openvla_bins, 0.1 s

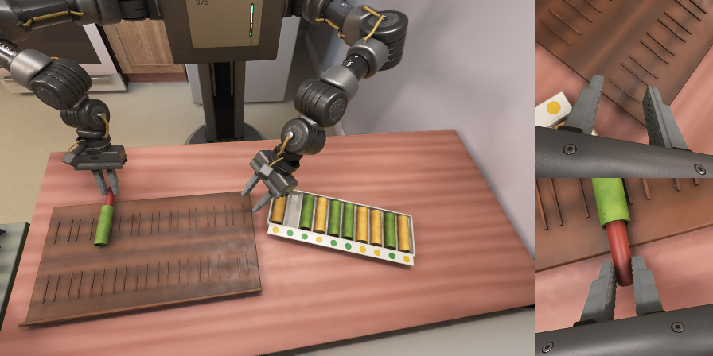R -424 31 727, -4 86 52, -99 4 -14, 17. L -38 54 673, -55 66 51, -58 -74 35, 41. Base. Camera 725, 10 -49 -87

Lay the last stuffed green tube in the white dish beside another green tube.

129 134 125 128 128 128 34 123 129 125 127 135 139 94 128 128 128
